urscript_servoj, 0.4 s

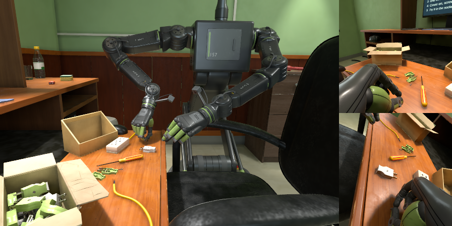R joints 38 81 -96 125 -3 -58 118, 304 -362 7, 3 7 -100, 88 -47 -1, 0, tips 18 38 106, 19 53 107, 7 45 65, -10 42 58, -21 41 52. L joints 65 -10 -105 49 2 1 116, 495 -282 90, -14 -67 -73, -80 51 -31, 0, tips 15 -38 125, 18 -51 126, 6 -44 74, -10 -40 66, -21 -39 60. Torso joints 270. Camera 1155 -299 342, -97 4 -24, 4 100 1
servoj([0.6623, 1.4055, -1.6717, 2.1831, -0.0461, -1.0086, 2.0656]) # right
rq_move(255) # right
set_thumb([0.018, 0.038, 0.106]) # right
set_index([0.019, 0.053, 0.107]) # right
set_middle([0.007, 0.045, 0.065]) # right
set_ring([-0.010, 0.042, 0.058]) # right
set_little([-0.021, 0.041, 0.052]) # right
servoj([1.1296, -0.1754, -1.8345, 0.8567, 0.0340, 0.0142, 2.0255]) # left
rq_move(255) # left
set_thumb([0.015, -0.038, 0.125]) # left
set_index([0.018, -0.051, 0.126]) # left
set_middle([0.006, -0.044, 0.074]) # left
set_ring([-0.010, -0.040, 0.066]) # left
set_little([-0.021, -0.039, 0.060]) # left
set_torso([0.270])

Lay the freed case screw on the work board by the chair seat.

servoj([0.6571, 1.3734, -1.6704, 2.1625, -0.0482, -1.0205, 2.0700]) # right
set_thumb([0.017, 0.040, 0.105]) # right
set_index([0.020, 0.049, 0.105]) # right
set_little([-0.021, 0.042, 0.052]) # right
servoj([1.1289, -0.1769, -1.8350, 0.8542, 0.0340, 0.0142, 2.0256]) # left
set_thumb([0.015, -0.045, 0.123]) # left
set_index([0.018, -0.045, 0.124]) # left
set_middle([0.006, -0.044, 0.072]) # left
set_ring([-0.010, -0.040, 0.064]) # left
set_little([-0.021, -0.039, 0.057]) # left
